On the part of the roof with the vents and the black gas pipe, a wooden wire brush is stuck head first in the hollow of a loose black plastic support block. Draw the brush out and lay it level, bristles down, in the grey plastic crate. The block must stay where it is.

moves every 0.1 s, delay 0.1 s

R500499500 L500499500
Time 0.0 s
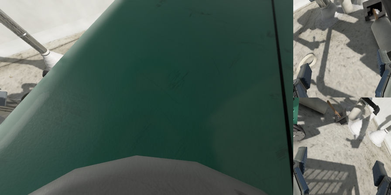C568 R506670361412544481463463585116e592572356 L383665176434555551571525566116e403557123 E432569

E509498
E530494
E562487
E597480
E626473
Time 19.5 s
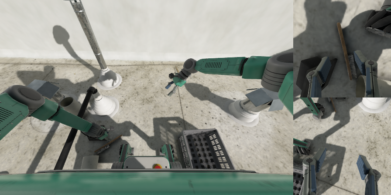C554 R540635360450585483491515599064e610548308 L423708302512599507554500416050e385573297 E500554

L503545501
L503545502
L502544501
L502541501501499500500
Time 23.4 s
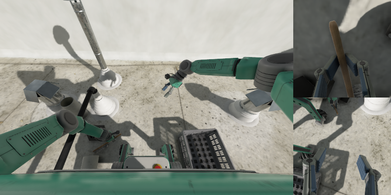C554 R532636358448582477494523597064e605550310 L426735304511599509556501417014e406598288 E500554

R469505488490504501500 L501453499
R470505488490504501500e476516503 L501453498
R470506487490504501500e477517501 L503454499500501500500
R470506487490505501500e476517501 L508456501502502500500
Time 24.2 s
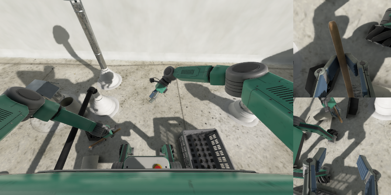C554 R507642348443572461504550586065e586561312 L434701306511598516551508414014e386574297 E500554

R473503485491503501500 L547471513514509502500
R476503486492503501500 L546471514514510502500
R480502488493502500500 L547471514514510503500
R486501491495502500500 L546471514514509503500
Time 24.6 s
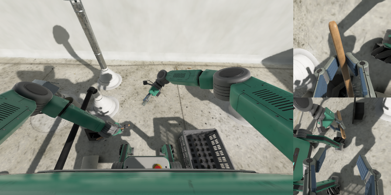C554 R496644342440565454508562578064e577566312 L453689312512594533538527411014e394573302 E500554

R492499495 L546470514514509503500
L546470514514510502500
L547471514514510502500
L547471513514510503500
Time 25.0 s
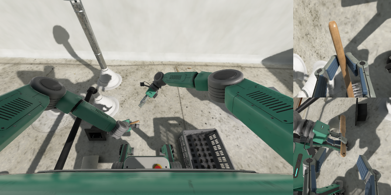C554 R491645340439563452509565575065e574567311 L472677318515586549525545414014e406572307 E500554

L547470513514509503500
L546470514514509503500
L546471513514509502500
L545471513514510502500
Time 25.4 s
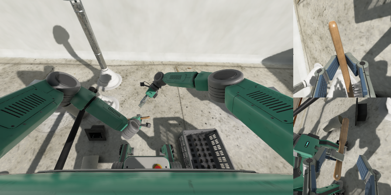C554 R491645340439563452509565575065e574567311 L491666323519575563512562422014e421569311 E500554

L539475511512508502500
L530480509509506502500
L516488504505504501500
hold
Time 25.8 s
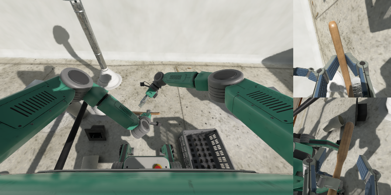C554 R491645340439563452509565575064e573567311 L507656328525565572502574433014e434566312 E500554

L500498499
hold
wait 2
R501499500 L500499500
hold
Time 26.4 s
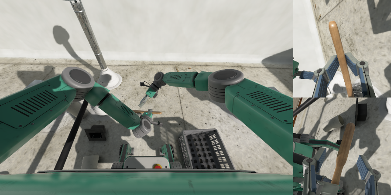C554 R491645340439563452509565575064e573567311 L509655328527563573500575434014e434566312 E500554

hold
hold
R491510494500504497500
R482522489500508495500
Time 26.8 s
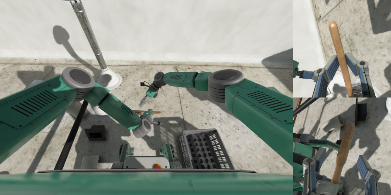C554 R491645340439564453509565575065e573567311 L509655328527563573500575434014e434566312 E500554

R476528485500507495500
R477525486500504497500e479519490
R480520487500502498500
R485516488
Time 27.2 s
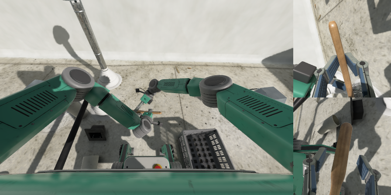C554 R482656335439567457519565574065e567572309 L509655328527563573500575434014e434566312 E500554

R492508493
R497502497
hold
hold
R500498499501500500460
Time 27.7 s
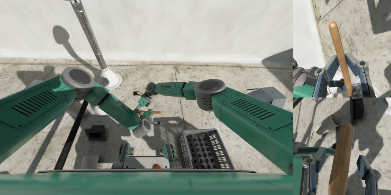C554 R479660333439567458520565574065e563576307 L509655328527563573501575434014e435566312 E500554

R501498499501500500460
R501498499500500500460
hold
hold
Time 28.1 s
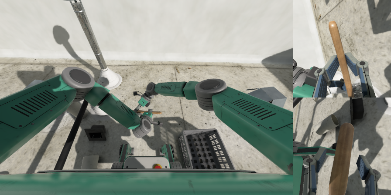C554 R479660332439567458520564574057e564575307 L509655328527563573501575434014e434566312 E500554

R500498500500500500460
R500498500500500500490
R500498499500500500490
R500498499500500500490
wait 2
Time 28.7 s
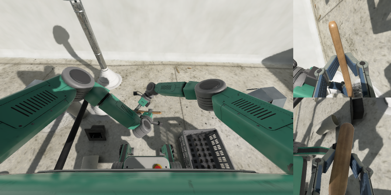C554 R479660333439567458520564574030e563575307 L509655328527563573500575434014e435566312 E500554

hold
hold
L500499499500500500536
hold
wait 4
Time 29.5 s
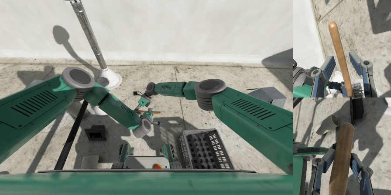C554 R479660333439567458520564574030e563575307 L509655328527563573500575434044e435566312 E500554

L498494495
L495486486
L492478477
L490472469
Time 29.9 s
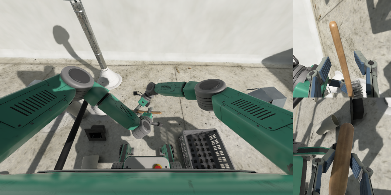C554 R479660333439567458520565574030e563575307 L508653326527564572500575434050e434565312 E500554

R508500496501502499500 L490472468
R521502491503506498500 L491475473
R536504487505510497500 L494483483
R546505482506512496500e561481505 L497492492
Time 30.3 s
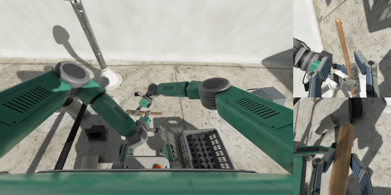C554 R483661331439569461524563574030e570574308 L504643314527564572500575434050e432561314 E500554

R551506479507513495500e558478502
R553505477506514494500
R552505477506514495500e535467503
R552505477506514495500e523465504
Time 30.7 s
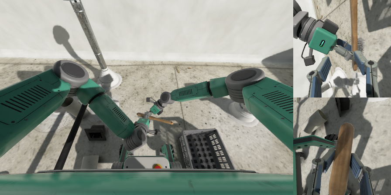C554 R502663323438576480542553573030e593564310 L503641312527564573500575434050e431560314 E500554

R552506478506514494500
R552506479507514493500
R552507479507514494500
R553507479507514494500
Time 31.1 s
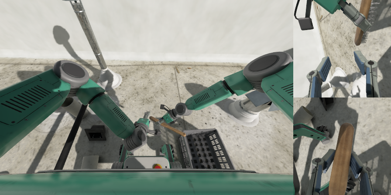C554 R524667314442581500560543567030e601551311 L503641312527563573500575434050e431561314 E500554

R552507479507514494500
R552506478507514494500
R552506478506514494500
R552506478506515494500
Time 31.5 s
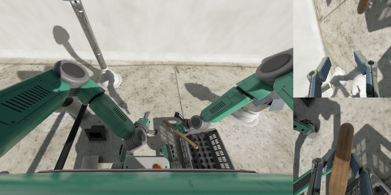C554 R546670305450585519576531557030e610549308 L503641312527564573500575434050e431561314 E500554

R552506478507515494500
R553506478507514494500e533512476
R552507478507514495500e532513474
R552506479507514495500e531512472
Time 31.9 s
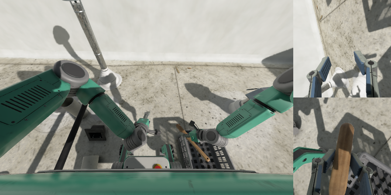C554 R568673296463586536588520542030e624553299 L503641312527564573500575434050e431561314 E500554

R553506478507515494500
R552505478507515494500
R553506477507514494500
R553506478507514494500e521511470
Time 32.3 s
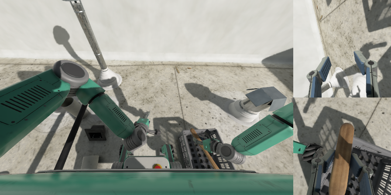C554 R589676287479584551596510524030e636559286 L503641312527564573500575434050e430561314 E500554

R548505480506513495500
R540504483505511495500
R527502488504508497500
R513499495502504498500
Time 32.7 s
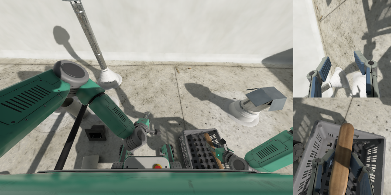C554 R609679279495580560600501507030e644563275 L503641312526564573500575434050e430561314 E500554

R502498499
hold
hold
hold
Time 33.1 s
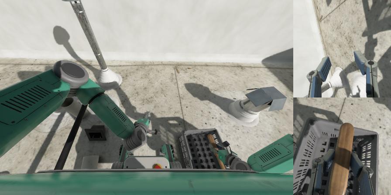C554 R612680278498579562600500504030e644564273 L502641313526564573500575434050e430561314 E500554

hold
R499498500
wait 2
R499497500
hold
R500500500
R501514501
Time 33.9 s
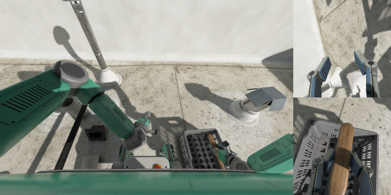C554 R612679278498579562600500504030e644563273 L502641313526564573500575434050e430561314 E500554

R502529502
R502543502
R502549502
R501551502
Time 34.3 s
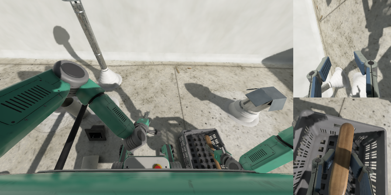C554 R613694279498578562600500504030e640572274 L503641313527564572500575434050e430561314 E500554

R501550501
R500550500e476541485
R499549499e477540479
R500548499e477539472
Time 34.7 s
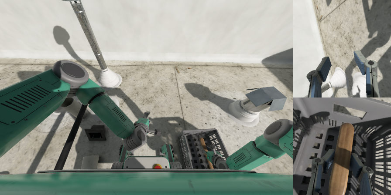C554 R613715280498579562600500504030e629590271 L503641312527564572500575434050e430561314 E500554

R500545500e473538472
R501536499e474531476
R499526500500499500500e481524477
R500519501e489518472
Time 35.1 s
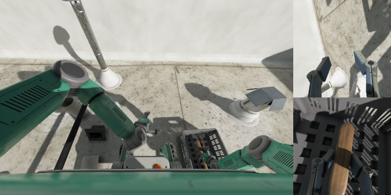C554 R613733280498579562600500504030e618606260 L503641313527564572500575434050e430561314 E500554

R501516500e493515468
R502508499e497509478
R502501499e500503491
Re500500499
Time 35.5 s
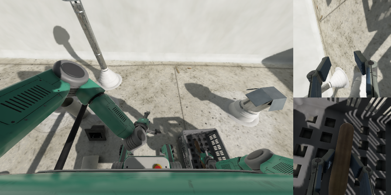C554 R613739280497579562600500505030e615612249 L503641313527564573500575434050e430561314 E500554

hold
R499498500500500500525
hold
hold
hold
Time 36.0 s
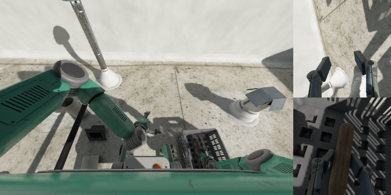C554 R613739280497579562600500505030e615612249 L503641313527564573500575434050e430561314 E500554

hold
hold
R500496500
R500485499
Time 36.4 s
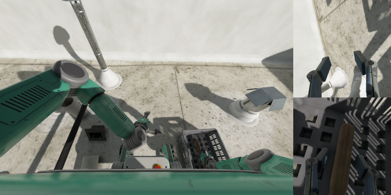C554 R613739280497579562600500505055e615612249 L503641313526564573500575434050e430561314 E500554

R500472498
R501463497
R500458497500500500500
R500451497
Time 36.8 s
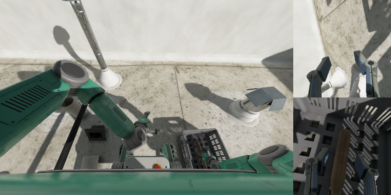C554 R613730279497579561600500504055e625604252 L503641313526564573500575434050e430561314 E500554

R500445497
R500443497e538456497
R500443498e535457492
R500443498
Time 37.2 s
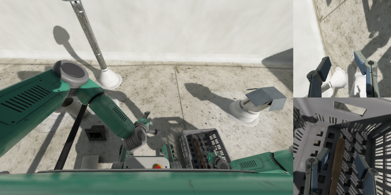C554 R613710277498579561600500504055e641587254 L503641313526563573500575434050e430561314 E500554

R500444498
R499451498
R499462499
R500478499
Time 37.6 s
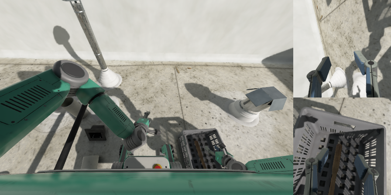C554 R613688277498579561600500504055e653569249 L503641313527563573500575434050e430561314 E500554

R500491500
hold
hold
hold
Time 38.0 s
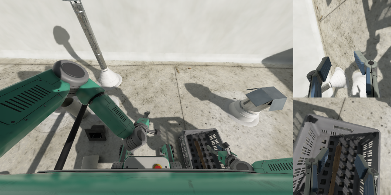C554 R613683277497579561600500505055e655565247 L502641313526564573500575434050e430561314 E500554

hold
R500498499
R501499499
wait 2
R499498499
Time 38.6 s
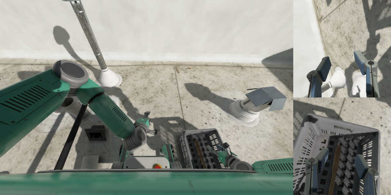C554 R614683277497579561600500505055e655565247 L502641313526564573500575434050e430561314 E500554

hold
hold
hold
hold
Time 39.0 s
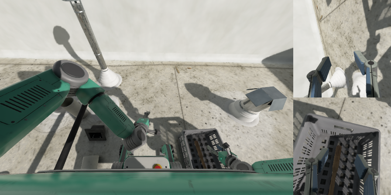C554 R613683276497579561600500505055e655565247 L502641313526564573500575434050e430561314 E500554

hold
hold
hold
hold
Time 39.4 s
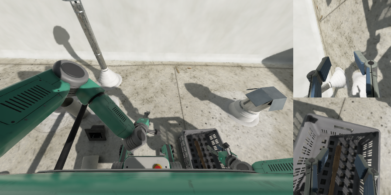C554 R613683276497579561600500505055e655565247 L502641313526564573500575434050e430561314 E500554

done
